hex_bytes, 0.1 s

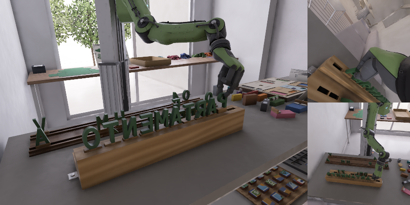R 224 174 598, -29 94 -16, 48 0 -88, 2, tips 15 34 124, 16 58 125, 7 44 72, -10 40 64. Base. Camera 321, -1 32 95, 100 3 0

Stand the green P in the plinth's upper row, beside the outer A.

800800800800800800FEB800800800800800800800800800800800800800800800
